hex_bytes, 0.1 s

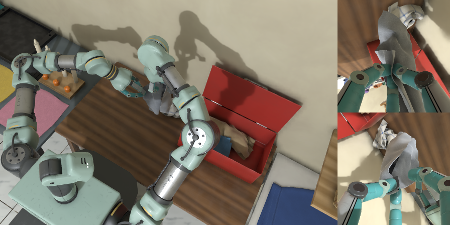R 60 873 664, 16 95 28, -99 16 2, 16, tips 0 -4 144, 28 16 146, -8 8 144. L -11 1009 704, 72 69 -2, 7 -5 100, 1, tips 0 5 148, 7 -7 148, -8 -7 148. Base. Camera 1232, 9 85 52, 99 -10 0

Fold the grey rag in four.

83984880C7F281D800FCF8008008008008008008008008008447F878D80B861848DE8800800800800800800800800800800800800
